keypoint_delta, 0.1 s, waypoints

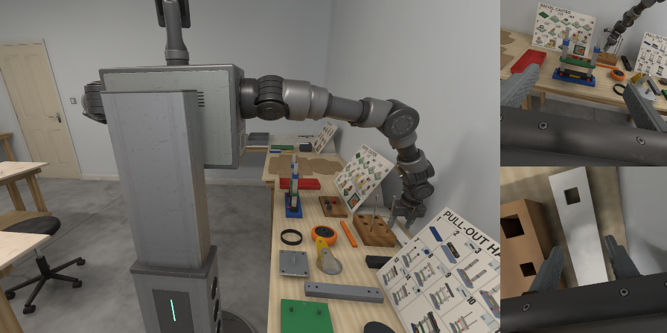R 611 545 797, 3 97 26, 99 1 -13, 54. L -227 259 1110, 98 16 -11, -11 0 -99, 110. Base. Camera 1353, -1 33 95, 100 2 0

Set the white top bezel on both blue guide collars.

R498526501502500499502499499 L500500501499498498500502498 B499500500
